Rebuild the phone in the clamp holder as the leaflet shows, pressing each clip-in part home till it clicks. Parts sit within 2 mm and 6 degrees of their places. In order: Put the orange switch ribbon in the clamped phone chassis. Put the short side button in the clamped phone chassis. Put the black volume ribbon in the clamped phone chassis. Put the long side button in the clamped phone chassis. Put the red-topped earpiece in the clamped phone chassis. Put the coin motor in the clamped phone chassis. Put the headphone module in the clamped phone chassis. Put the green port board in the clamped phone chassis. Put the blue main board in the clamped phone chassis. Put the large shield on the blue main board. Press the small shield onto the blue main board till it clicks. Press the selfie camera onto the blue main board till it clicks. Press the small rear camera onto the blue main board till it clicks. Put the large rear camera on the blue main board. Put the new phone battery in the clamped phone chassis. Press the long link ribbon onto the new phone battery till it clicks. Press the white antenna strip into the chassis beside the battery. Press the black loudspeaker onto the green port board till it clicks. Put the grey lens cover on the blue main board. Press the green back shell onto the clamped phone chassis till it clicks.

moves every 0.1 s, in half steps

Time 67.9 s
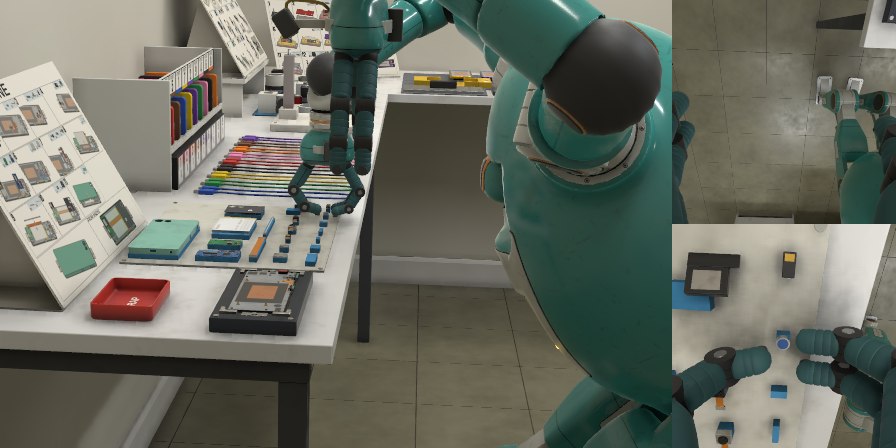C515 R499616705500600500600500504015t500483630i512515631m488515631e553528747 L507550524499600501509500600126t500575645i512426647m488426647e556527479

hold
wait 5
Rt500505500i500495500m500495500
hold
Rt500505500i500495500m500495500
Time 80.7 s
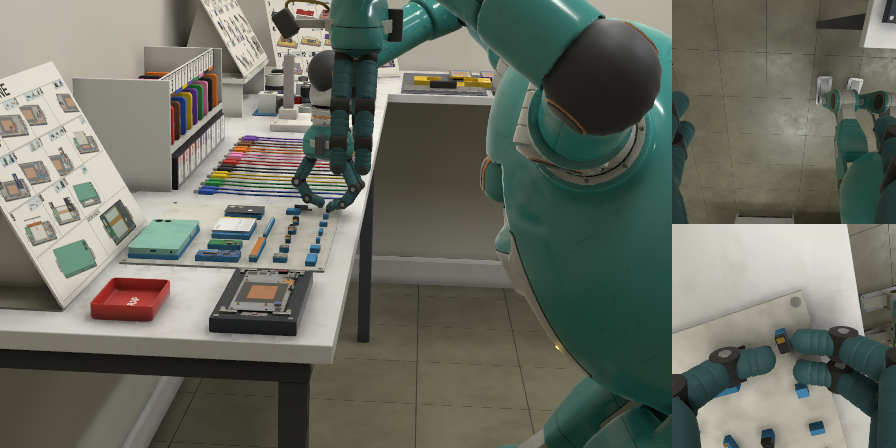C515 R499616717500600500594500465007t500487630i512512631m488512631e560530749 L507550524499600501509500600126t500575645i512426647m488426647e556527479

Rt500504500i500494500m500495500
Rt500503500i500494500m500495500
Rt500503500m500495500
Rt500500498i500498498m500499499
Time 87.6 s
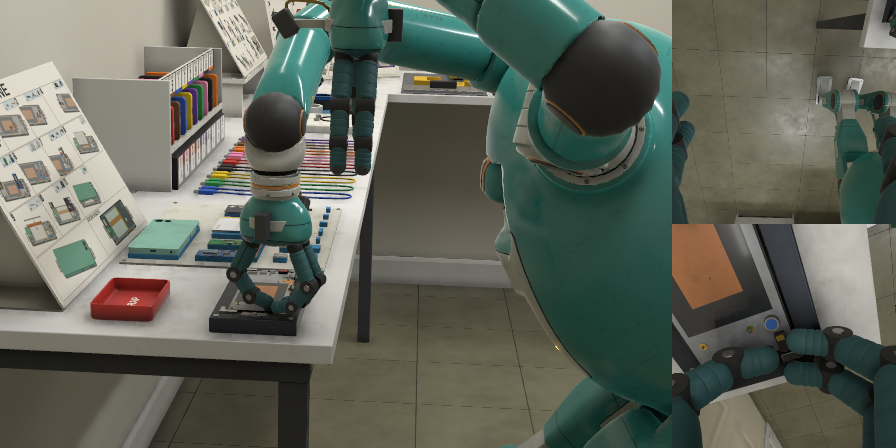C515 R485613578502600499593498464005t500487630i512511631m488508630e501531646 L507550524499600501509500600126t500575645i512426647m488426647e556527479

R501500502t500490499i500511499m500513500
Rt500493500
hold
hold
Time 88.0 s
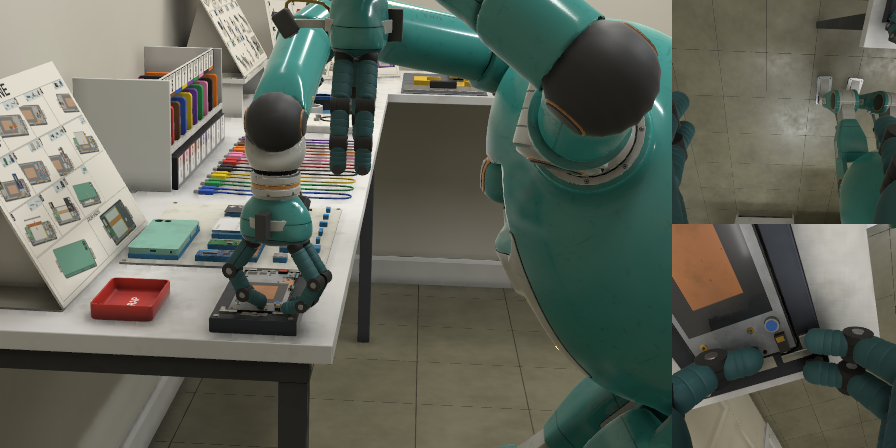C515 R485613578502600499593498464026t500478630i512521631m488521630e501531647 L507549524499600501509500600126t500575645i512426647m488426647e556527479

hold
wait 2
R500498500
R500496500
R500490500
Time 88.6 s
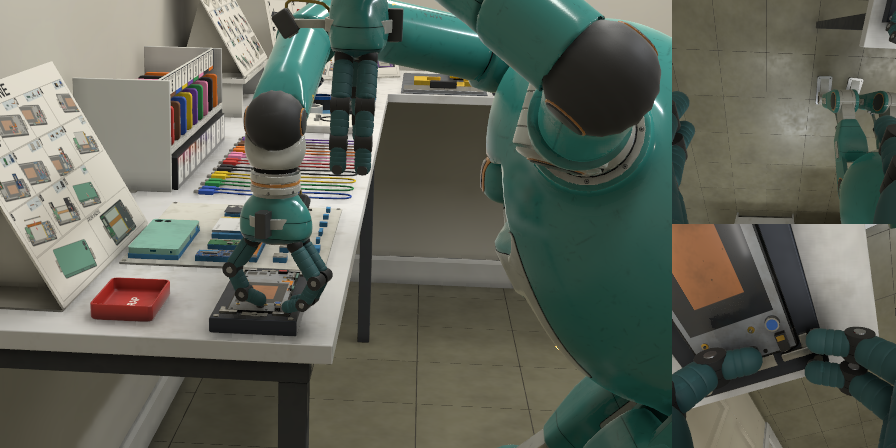C515 R485612578502600499593498464027t500477630i512522631m488521630e501530647 L507550524499600501509500600126t500575645i512426647m488426647e556527479

R497486504500502500500
R495480509500504500500
R492476521500510500500
R488474536500516500500
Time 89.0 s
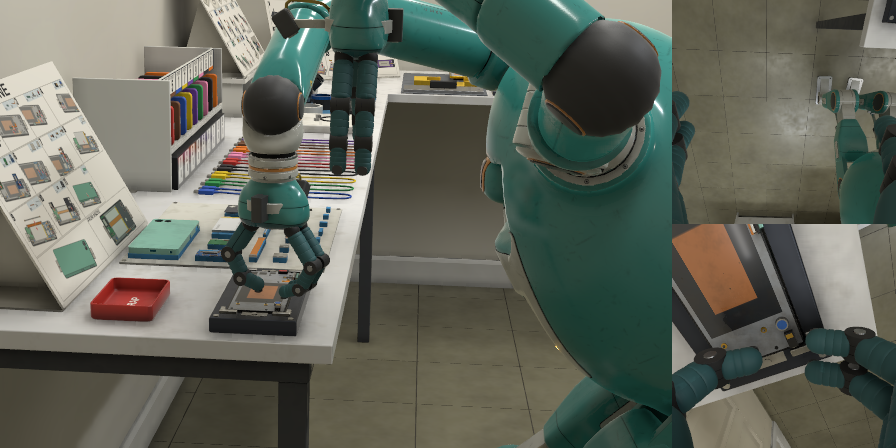C515 R484608580502600499592498461027t500477630i512522631m488521630e501528649 L507550524499600501509500600126t500575645i512426647m488426647e556527479

R482480555500522500500
R478492570500530500500
R474498576502534499500e497478563
R473500579502534499500e498482561
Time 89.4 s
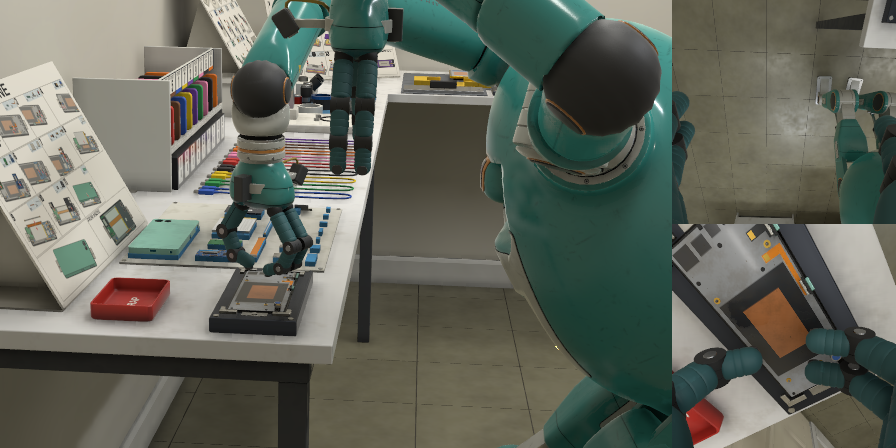C515 R479606595501600499582498442027t500477630i512522631m488521630e500523662 L507549524499600501509499600126t500575645i512426647m488426647e556527479

R473500579500536500500e500484566
R476502580500536500500e502486561
R476500580502534499500
R475500578502534499500
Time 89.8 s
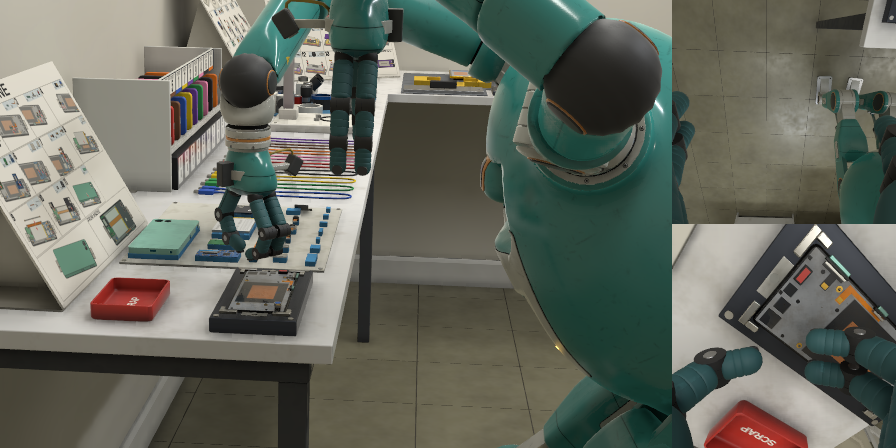C515 R473606614501600499561498421027t500477630i512522631m488521630e500519676 L507550524499600501509499600126t500575645i512426647m488426647e556527479

R475500578500534500500
R475500578500534500500
R473500579502536499500
R475502578502536499500
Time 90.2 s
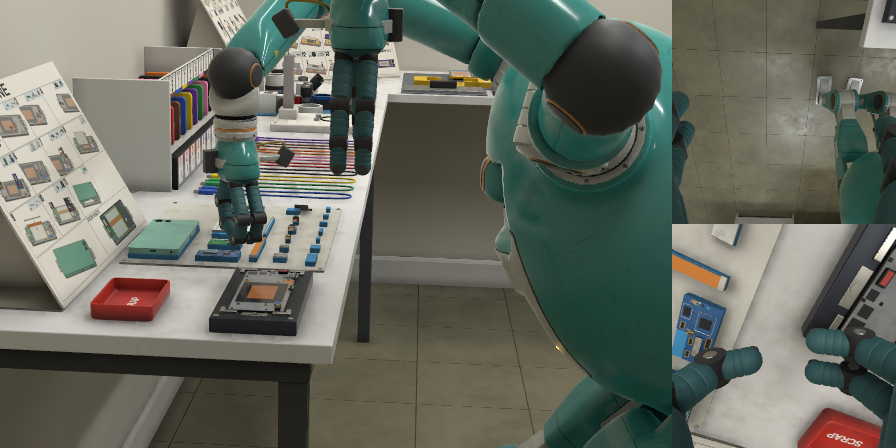C515 R468606632502600499537499407027t500477630i512522631m488521630e502518688 L507550524499600501509499600126t500575645i512426647m488426647e556527479

R476502580500534500500
R476500580501534502500
R473502579503534501500
R473508579502534499500
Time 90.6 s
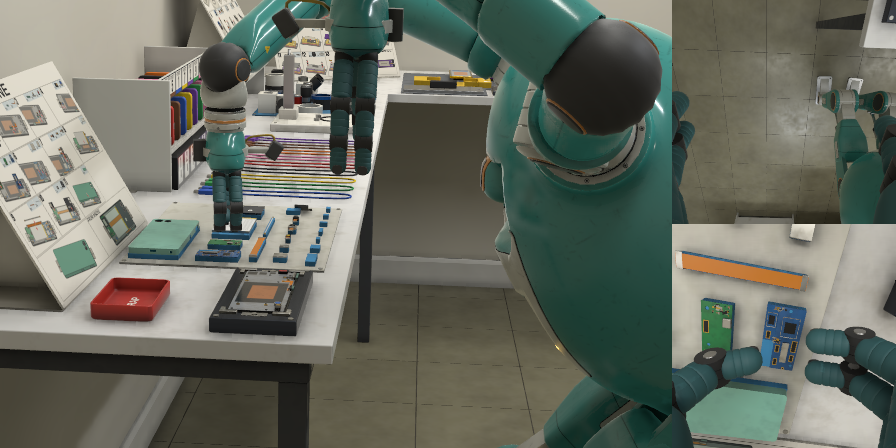C515 R462607649501600499512499401027t500477630i512522631m488521630e506518700 L507549524499600501509499600126t500575645i512426647m488426647e556527479

R476516571500532500500
R482522559500526500500
R486522542500518500500
R492520526501512502500
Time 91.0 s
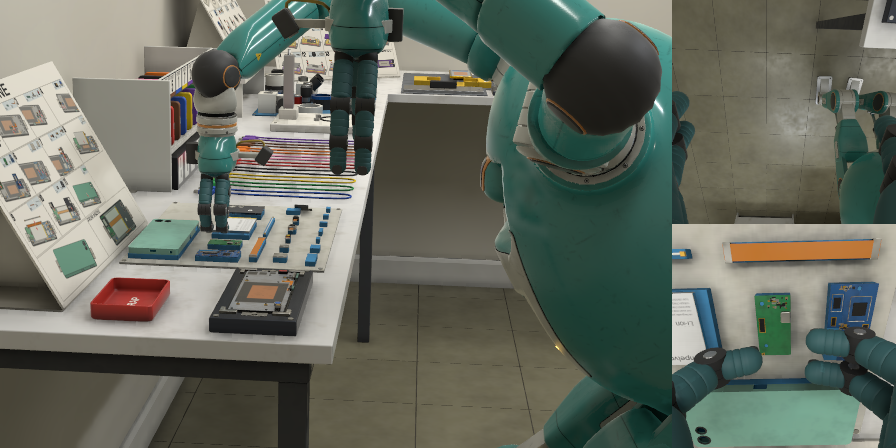C515 R459611661501600499494499400027t500477630i512522631m488521630e508521706 L507549524499600501509500600126t500575645i512426647m488426647e556527479

R495516513501506502500e500500500
R498510505
R498506501500500500500
R500504500
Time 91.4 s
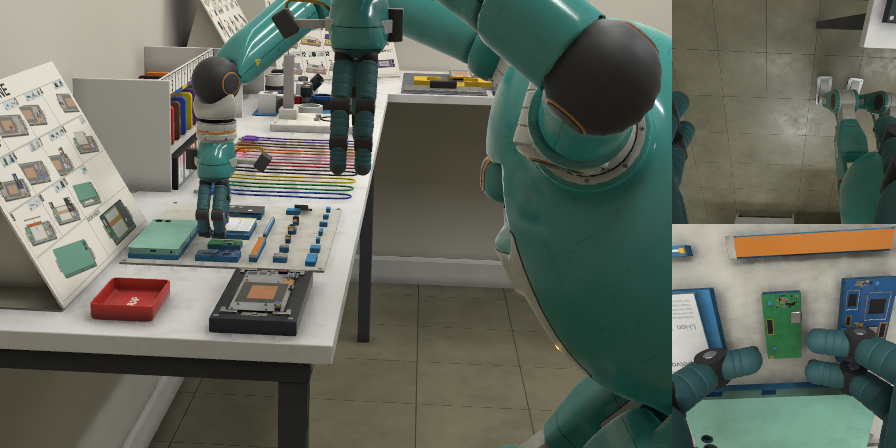C515 R458613662501600499492499400027t500477630i512522631m488521630e508522706 L507550524499600501509500600126t500575645i512426647m488426647e556527479

hold
hold
hold
R500504500502500499500
R500508500
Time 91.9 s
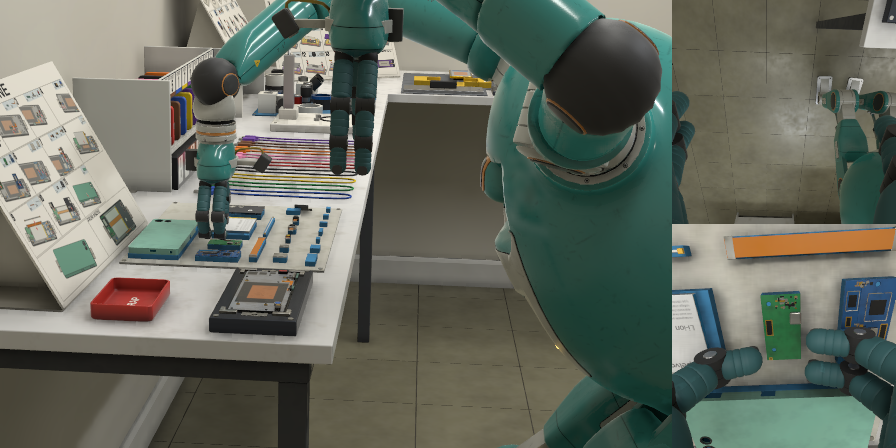C515 R458614662501600500492500400027t500477630i512522631m488521630e507522706 L507550524499600501509500600126t500575645i512426647m488426647e556527479

R498510501501500497500
R498510501
R499510498
R501510497
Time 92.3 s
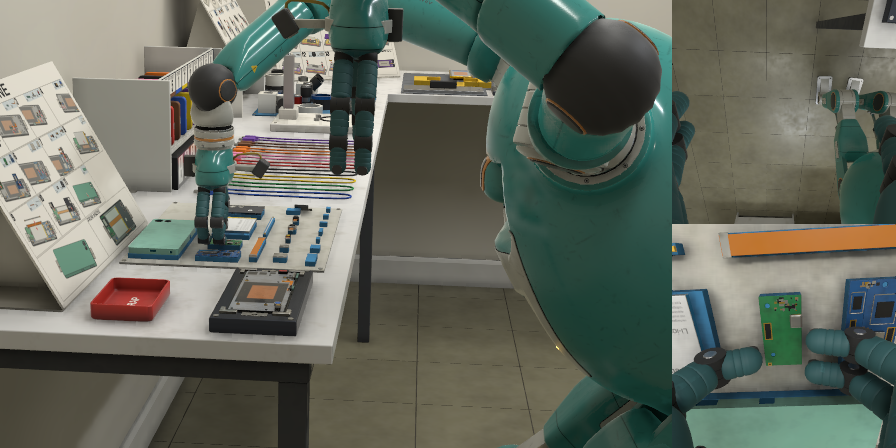C515 R458616662502600500492500400027t500477630i512522631m488521630e506523705 L507550524499600500509500600126t500575645i512426647m488426647e556527479

hold
hold
hold
R499500503
R499500503501500502500
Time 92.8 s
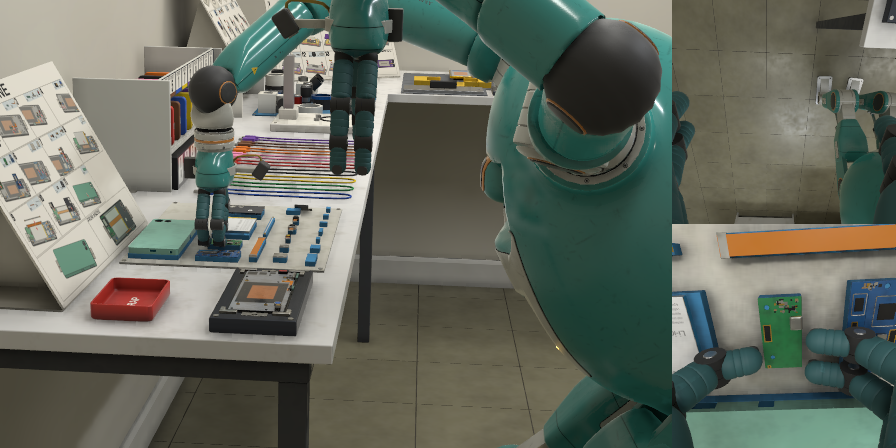C515 R458616662502600500492500400027t500477630i512522631m488521630e506524705 L507550524499600501509500600126t500575645i512426647m488426647e556527479

hold
hold
Rt500505500i500496500m500496501
Rt500506500i500495500
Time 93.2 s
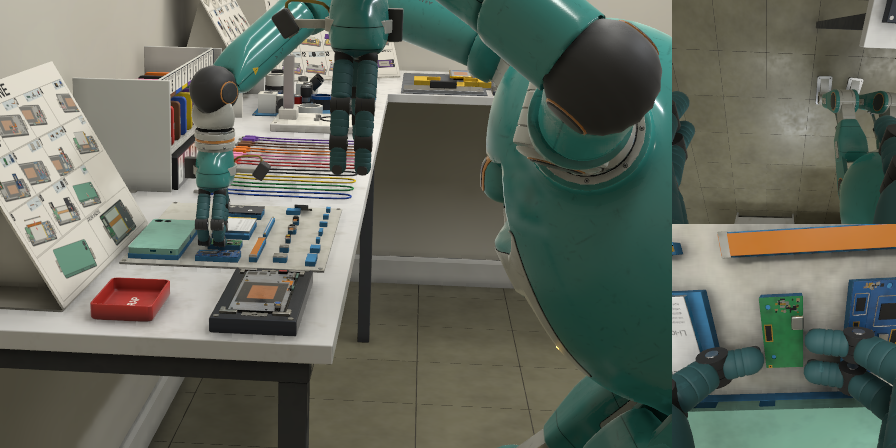C515 R458616662501600500492500400023t500480630i512520631m488519631e506523705 L507550524499600501509500600126t500575645i512426647m488426647e556527479

Ri500495500m500495500
Rt500503500i500495500m500495500
Rt500500499i500499499m500499499
Rt500501498i500498498m500498498
hold
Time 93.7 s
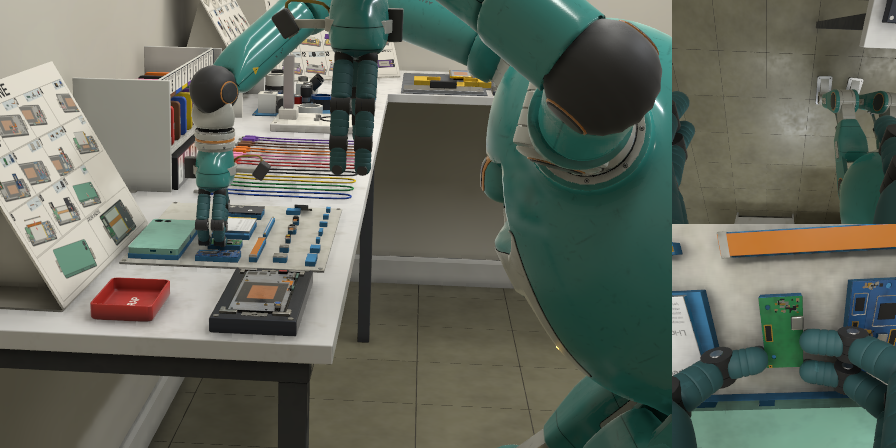C515 R458616662501600500492500400020t500481630i512518631m488517631e506523705 L507550524499600501509500600126t500575645i512426647m488426647e556527479

Rt500503498i500497499m500497499
hold
hold
hold
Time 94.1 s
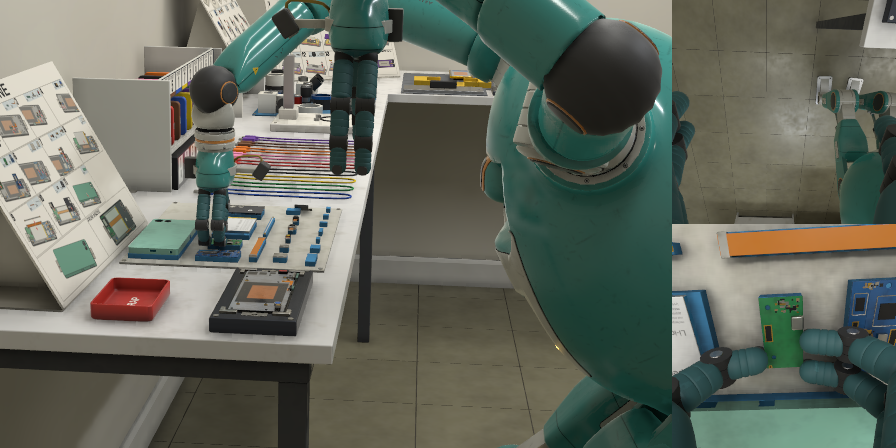C515 R458616662501600500492500400020t500481629i512518631m488517631e506523705 L507550524499600501509500600126t500575645i512426647m488426647e556527479

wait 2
R500498500
hold
R500498500
R500494500
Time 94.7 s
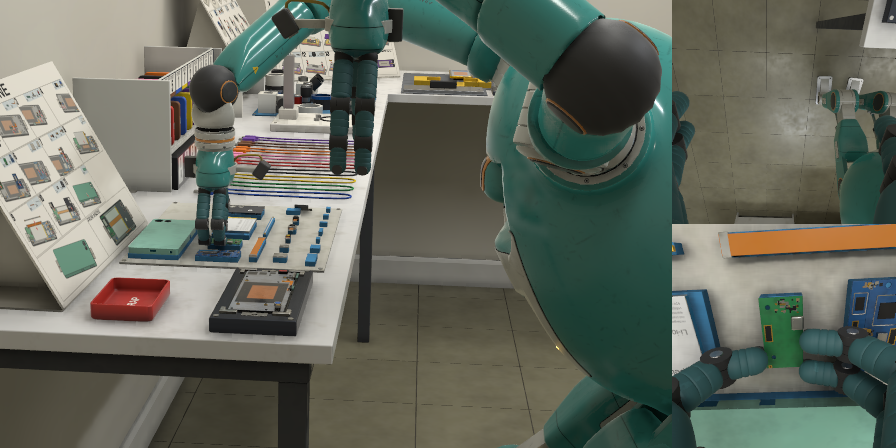C515 R458616662501600500492500400019t500481629i512518631m488517631e506523705 L507550524499600501509500600126t500575645i512426647m488426647e556527479

R502488499
R503482492
R502478481
R505472464
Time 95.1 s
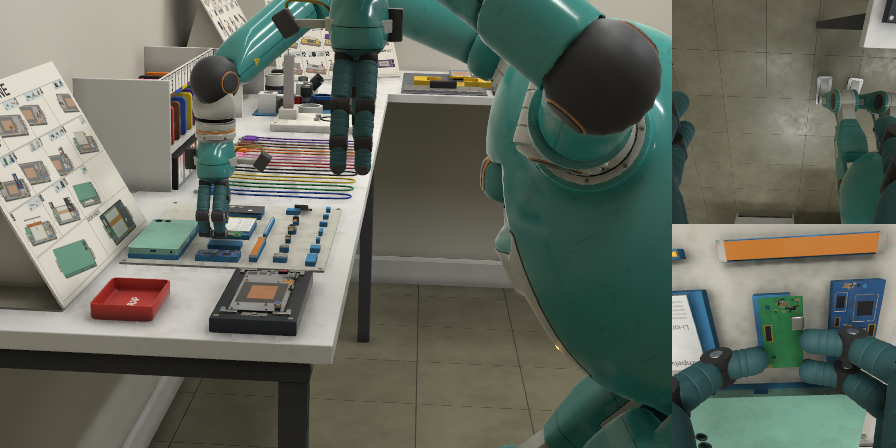C515 R459612659501600500492500400019t500481629i512518631m488517631e507521705 L507549524499600500509500600126t500575645i512426647m488426647e556527479

R510468447
R515472424
R517480410
R519490405
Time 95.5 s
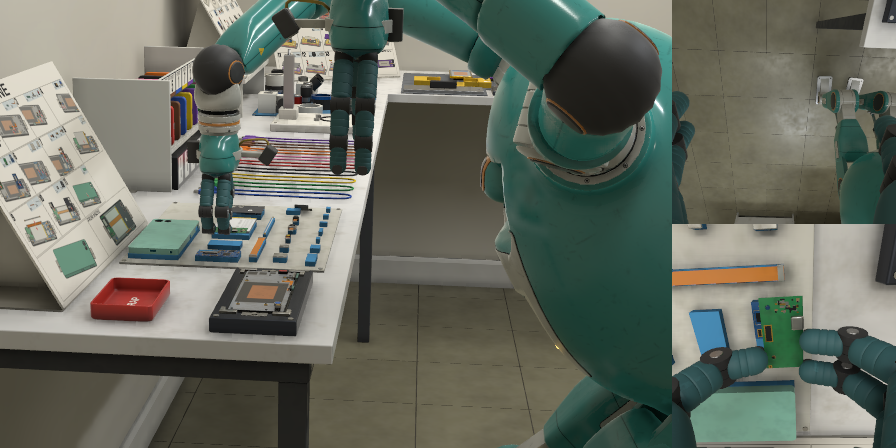C515 R462607642501600500492501400019t500481629i512518631m488517631e505518696 L507550524499600500509500600126t500575645i512426647m488426647e556527479

R521496404
R521500404497500499500
R519502405e488500428
R518502406
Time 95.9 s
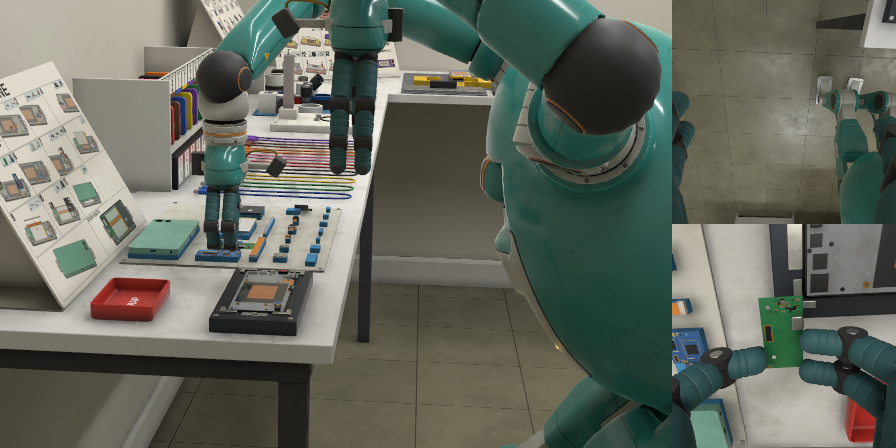C515 R466606621502600500492500400019t500481629i512518631m488517631e501518681 L507549524499600500509500600126t500575645i512426647m488426647e556527479

R519500405
R519500405
R518500406
R518498407
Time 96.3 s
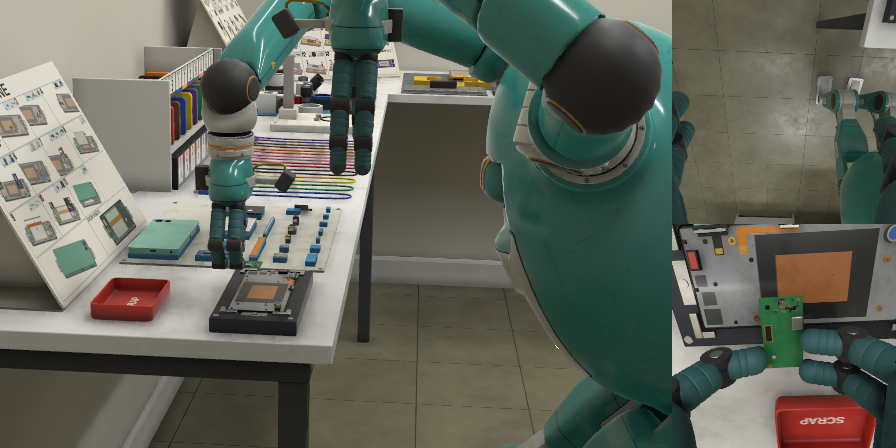C515 R470606600502600500492500400019t500481629i512518631m488517631e500520663 L507550524499600500509500600126t500575645i512426647m488426647e556527479

R517500410498500501500
R514506423
R513512439
R507514459
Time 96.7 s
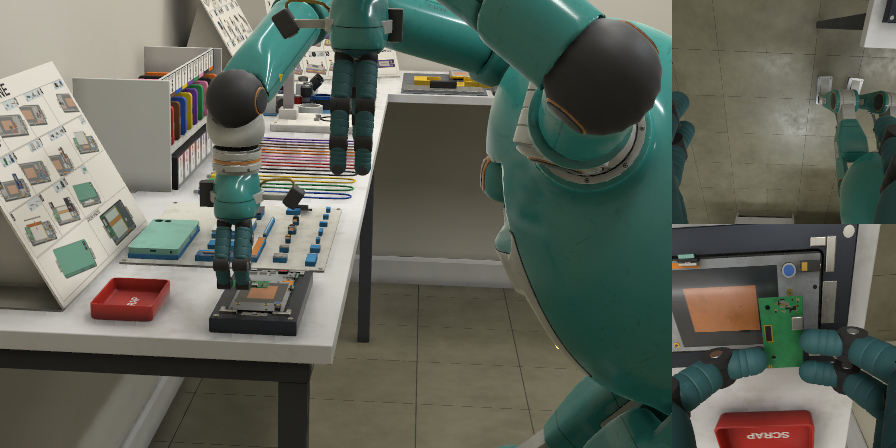C515 R473608585502600500492500400019t500481629i512518631m488517631e502524649 L507550524499600500509500600126t500575645i512426647m488426647e556527479

R504516476
R502514490
R501510497
hold
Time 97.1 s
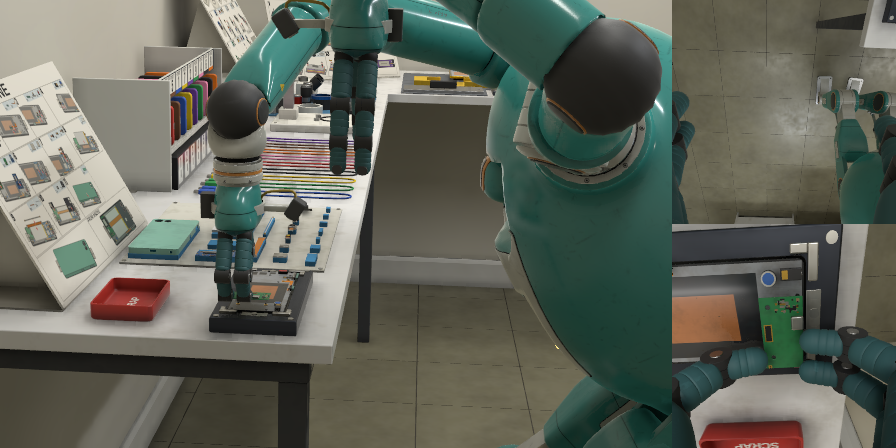C515 R474610582502600499492499400019t500481629i512518631m488517631e502527646 L507550524499600500509500600126t500575645i512426647m488426647e556527479

hold
hold
R500504500
R499506498t500502499
R499508498
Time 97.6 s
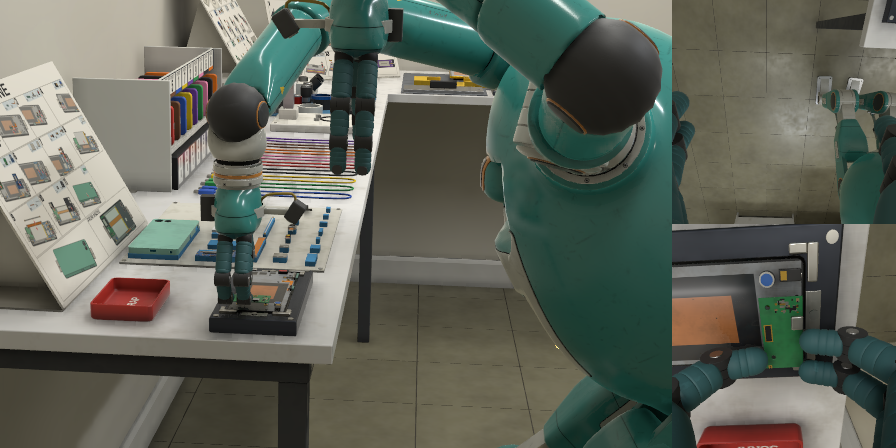C515 R473611582502600499492499400019t500481629i512518631m488517631e502527646 L507550524499600501509500600126t500575645i512426647m488426647e556527479

R500506500
R500506500
R500506500
hold
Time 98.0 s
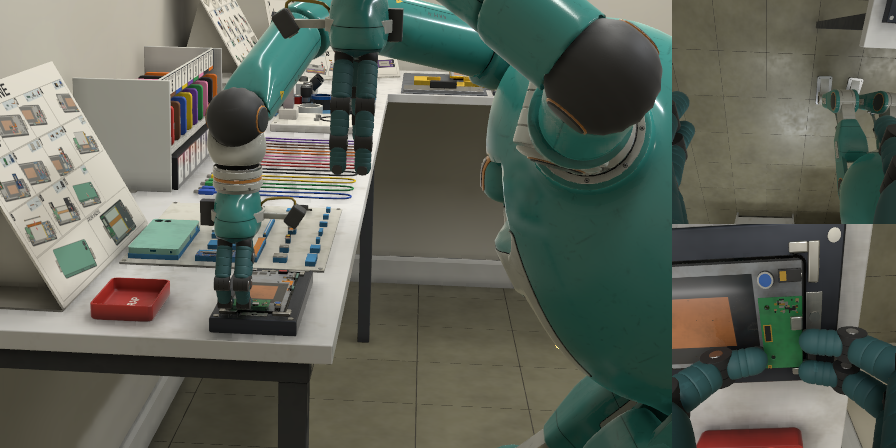C515 R473613582502600499492499400019t500481630i512518631m488517631e502528645 L507550524499600501509500600126t500575645i512426647m488426647e556527479

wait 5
R502498499
hold
hold
hold
R498502501
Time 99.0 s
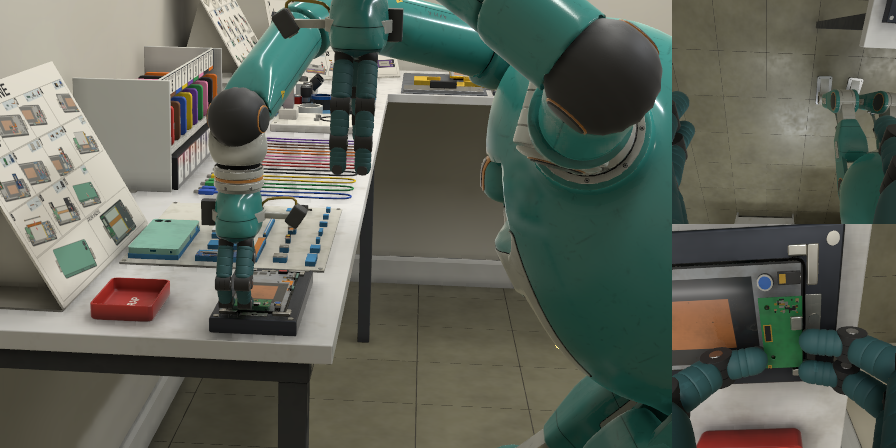C515 R474612582502600499492499400019t500481630i512518631m488517631e502528645 L507550524499600501509500600126t500575645i512426647m488426647e556527479

R500504500
R500504500
R500504500
hold
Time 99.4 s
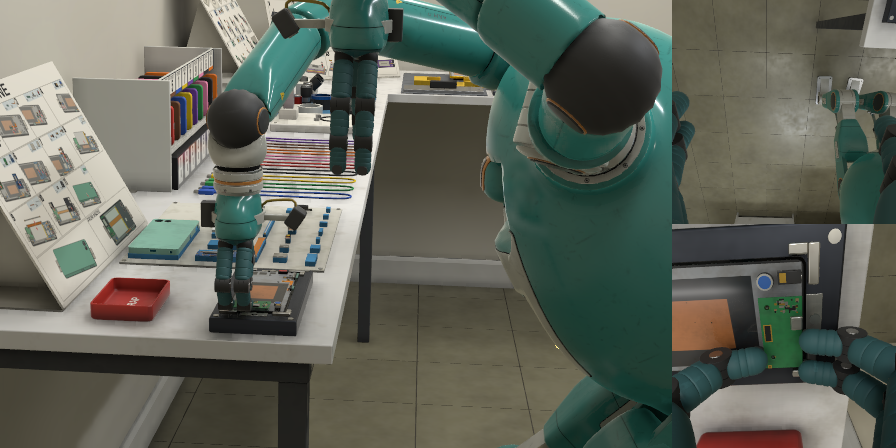C515 R474613582502600499492499400019t500481630i512518631m488517631e502528645 L507550524499600501509500600126t500575645i512426647m488426647e556527479

R500502500
hold
hold
Rt500501499i500498499m500499499
Rt500501500i500500501m500500501
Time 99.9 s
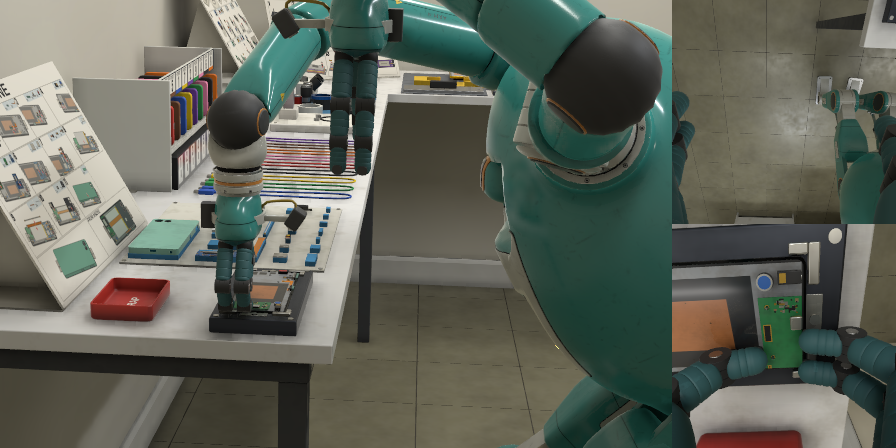C515 R474613582502600499492499400019t500480630i512517631m488517631e502528645 L507550524499600501509500600126t500575645i512426647m488426647e556527479

Rt500498500i500502500m500502500
Rt500497500i500503500m500503500
Rt500496500i500504500m500505500
hold
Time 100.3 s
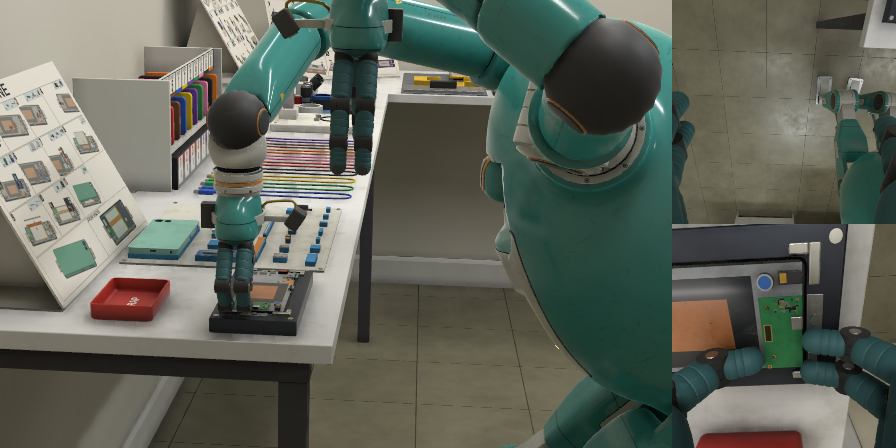C515 R474613582502600499492499400024t500478630i512520631m488519630e502528645 L507550524499600501509500600126t500575645i512426647m488426647e556527479

Ri500502500
Rm500503501
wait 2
R500500500
hold
R500498500
R500496500
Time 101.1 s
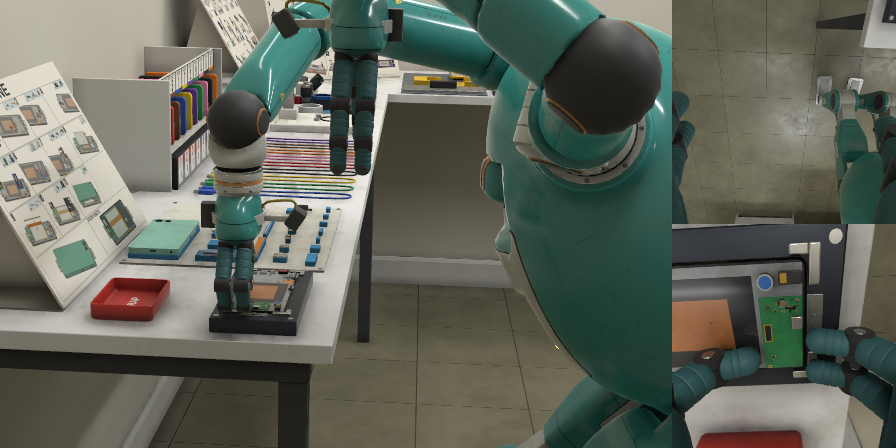C515 R474613582502600499492499400029t500476630i512522631m488522631e502528645 L507550524499600501509500600126t500575645i512426647m488426647e556527479

R500492500
R500490500
R500492500m500500499
R500496500
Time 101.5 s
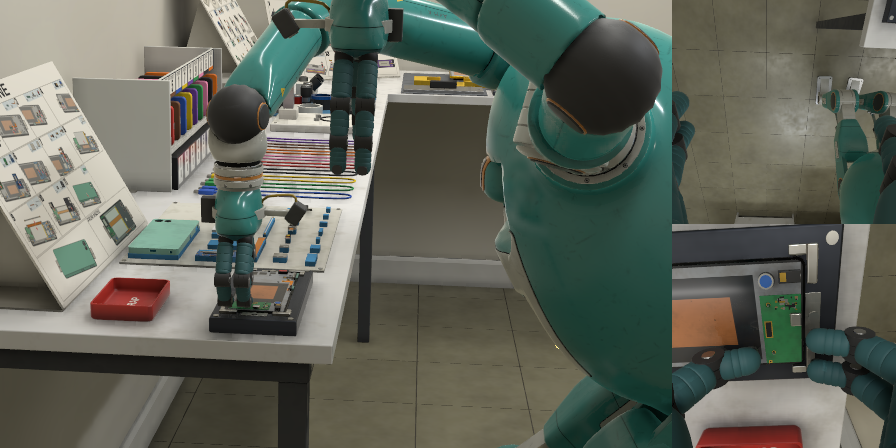C515 R474611582502600499492499400029t500476630i512522631m488523631e502527645 L507549524499600501509500600126t500575645i512426647m488426647e556527479

R500498500
Rt500501500
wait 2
R498494501t500505500i500495500m500495500
R499488503
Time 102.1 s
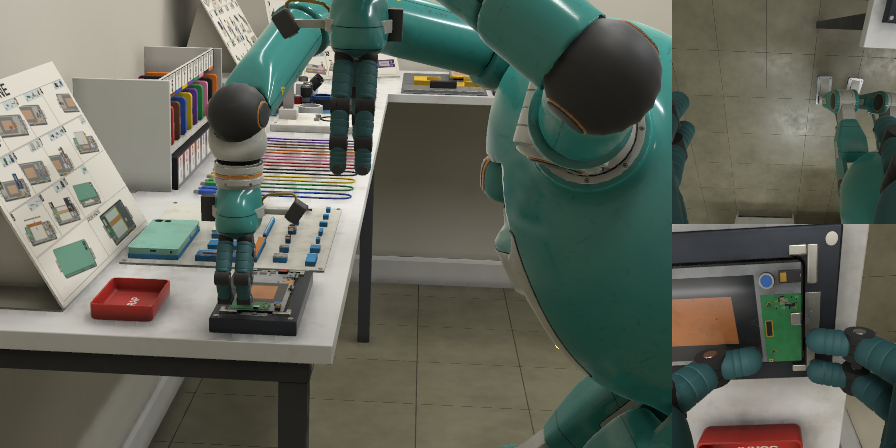C515 R474611582502600499492499400026t500478630i512521631m488522630e502527646 L507550524499600501509500600126t500575645i512426647m488426647e556527479

R496482511t500504500i500495500
R493480523t500503500i500496500m500496500
R489484547
R482490570t500499499i500498499m500499500
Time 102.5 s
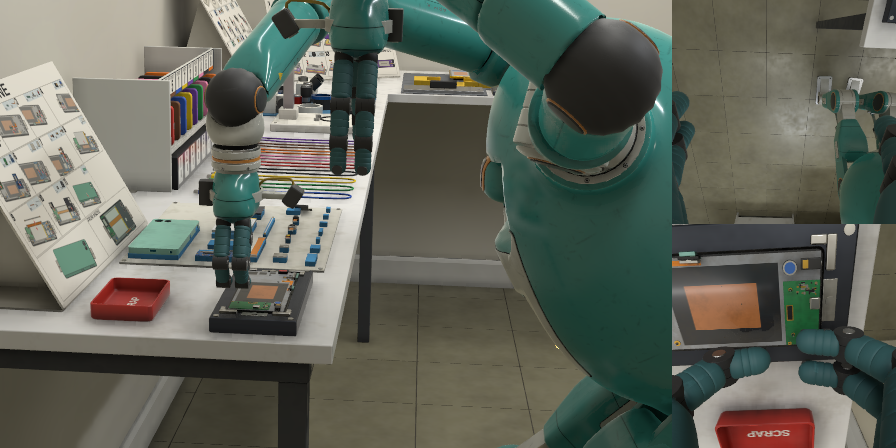C515 R472607588502600499492499400016t500483630i512515631m488516630e502523651 L507550524499600501509499600126t500575645i512426647m488426647e556527479

R474496596t500501500m500499501
R471500617500500500500t500500499i500499499m500499500
R468500625t500502500i500501500m500499500
R467502628t500501500i500501501
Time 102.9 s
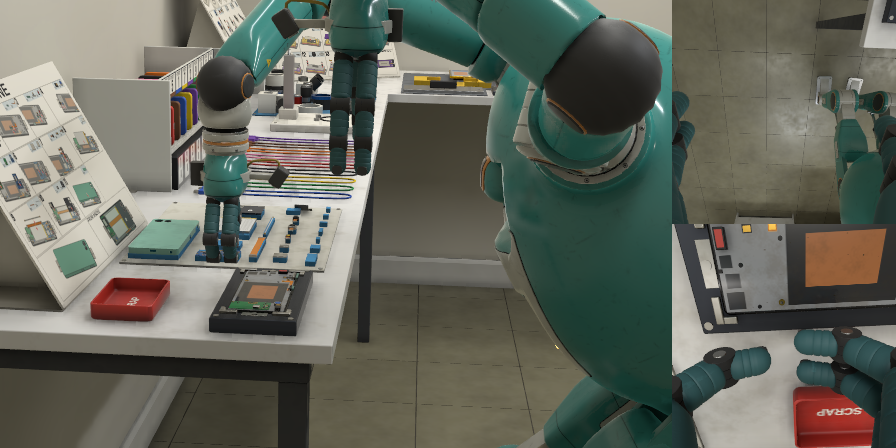C515 R466606612501600499492499400015t500483629i512515630m488515631e500519671 L507550524499600501509499600126t500575645i512426647m488426647e556527479

R466506626
R467514624
R472520606
R479524583
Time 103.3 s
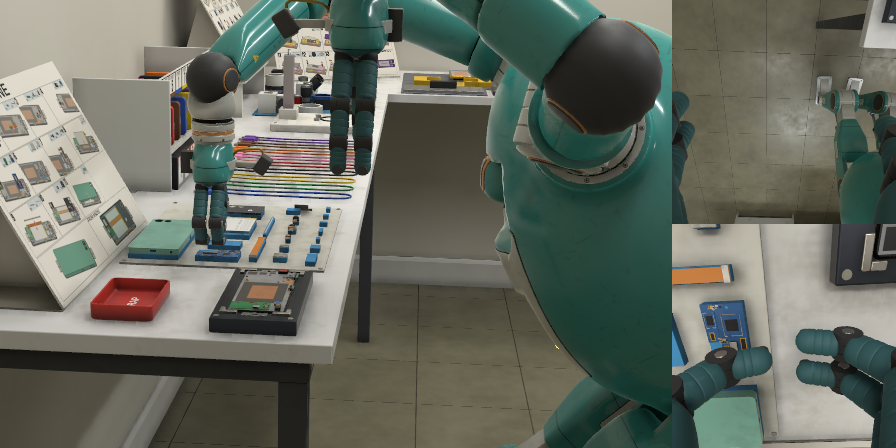C515 R460609638502600498492498400015t500484629i512515631m488515631e502521691 L507549524499600501509499600126t500575645i512426647m488426647e556527479

R485522553
R490518531
R496512515
R498508505
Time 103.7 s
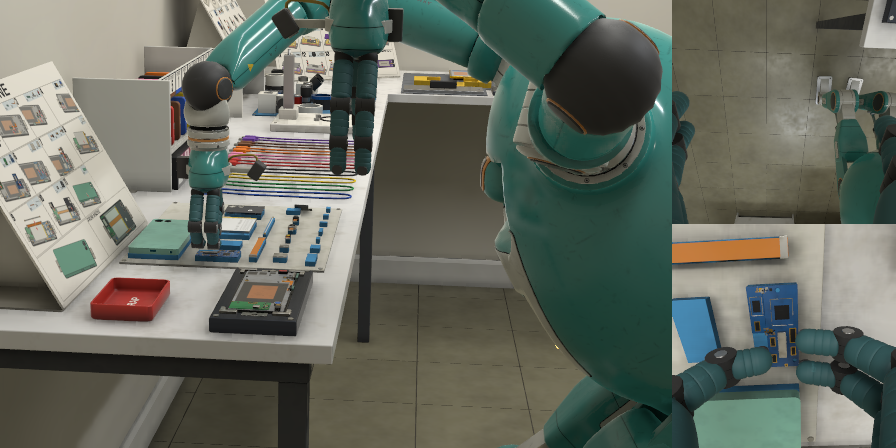C515 R457613646502600499492499400015t500484629i512515631m488515631e503523696 L507550524499600501509500600126t500575645i512426647m488426647e556527479

R500504500
hold
hold
R500504500
